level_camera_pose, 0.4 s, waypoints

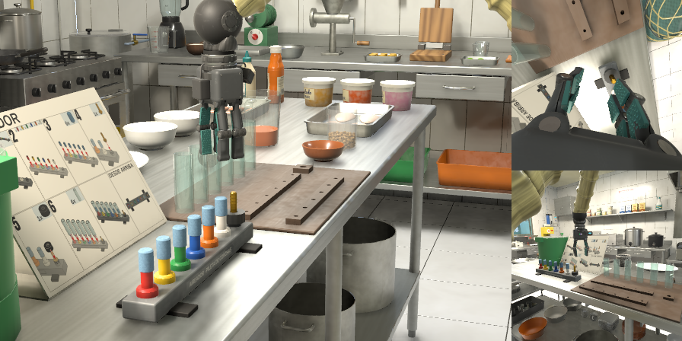R -65 336 1531, 1 100 0, 53 0 -85, 54. Base. Camera 1388, 0 24 97, 100 1 0
R484584633501600500553500415054 B500500500

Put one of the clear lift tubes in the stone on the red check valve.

R470583656501600500584499446054
